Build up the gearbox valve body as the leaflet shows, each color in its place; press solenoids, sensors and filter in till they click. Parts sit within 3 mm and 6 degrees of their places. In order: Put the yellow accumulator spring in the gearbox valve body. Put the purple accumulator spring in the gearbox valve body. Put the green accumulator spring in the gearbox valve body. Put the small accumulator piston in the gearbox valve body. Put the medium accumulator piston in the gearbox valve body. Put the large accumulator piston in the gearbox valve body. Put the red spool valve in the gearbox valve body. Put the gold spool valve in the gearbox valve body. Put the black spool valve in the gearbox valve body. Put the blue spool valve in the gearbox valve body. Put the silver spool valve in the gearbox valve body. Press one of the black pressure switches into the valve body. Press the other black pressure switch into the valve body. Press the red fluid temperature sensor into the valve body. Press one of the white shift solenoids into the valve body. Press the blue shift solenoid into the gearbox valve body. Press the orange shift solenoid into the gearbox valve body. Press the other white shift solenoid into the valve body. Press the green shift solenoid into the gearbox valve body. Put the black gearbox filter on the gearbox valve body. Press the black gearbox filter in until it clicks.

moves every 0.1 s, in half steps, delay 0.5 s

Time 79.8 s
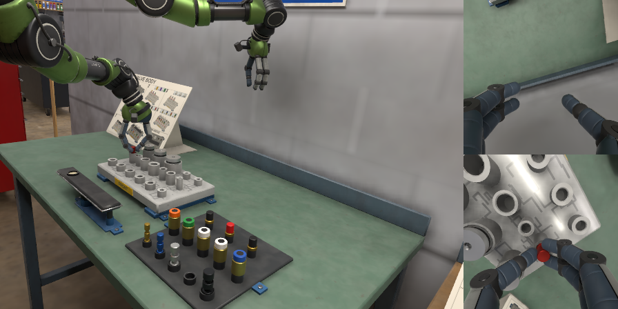C518 R427588509493600499403493475005t500488645i512510646m488511647e397508424 L520532536500600500462500592053t500536646i512466647m488466647e442477499

Rt500495501i500508500
Ri500505500m500504500
hold
R499496496t500499500
R499480496i500499500
R500464489
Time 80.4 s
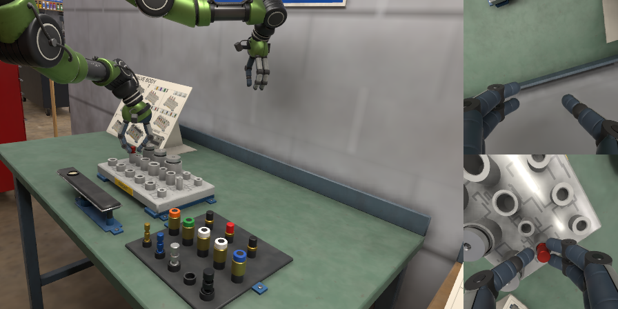C518 R427588509493600499403493475018t500482645i512517647m488517647e397508424 L520533536500600500462500592053t500536646i512466647m488466647e442477499

R506460466
R516468434499502498500t500501500
R526482405500502496500t500504499i500497499m500497499
R534492385t500501500i500499500m500499500
R536500373500502496500t500504499i500497499m500497499
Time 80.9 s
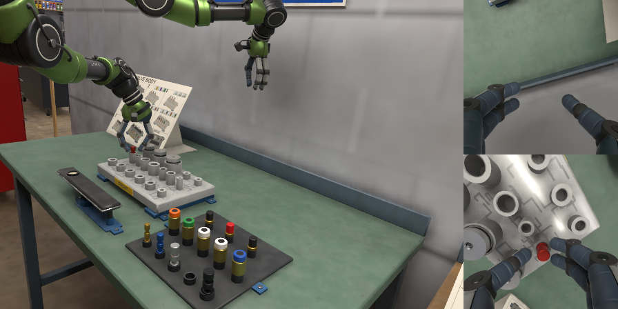C518 R427587509493600499403493476023t500479646i512520647m488519647e397509423 L520533536500600500462500592053t500536646i512466647m488466647e442477499

R539504370t500499500i500500501m500500501
R540508372499502496500
R540510374
R542512373
R542512373499502498500
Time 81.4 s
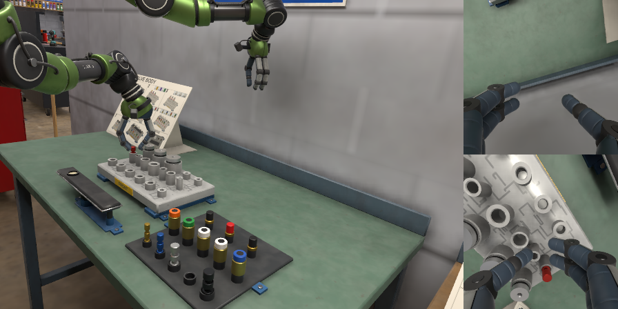C518 R432582493495600499403495476019t500481645i512518646m488518646e396517408 L520532536500600500462500592053t500536646i512466647m488466647e442477499

R542514373
R543514375497502499500
R543514375496502501500
R543514375496502501500
R543514375496502501500
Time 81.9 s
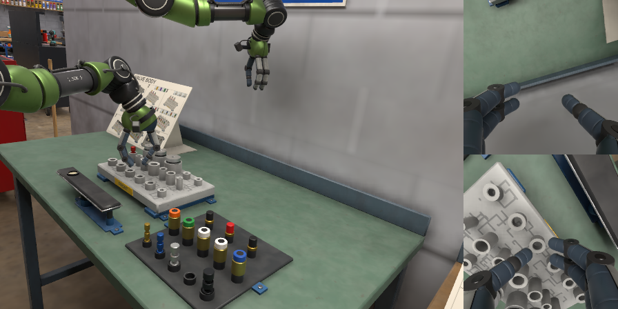C518 R441584465496600499403496477020t500481645i512518647m488518647e392523384 L520532536500600500462500592053t500536646i512466647m488466647e442477499

R543514375494502502500
R542516379495502504500
R538518385495502504500
R530520403
R521520426496502501500
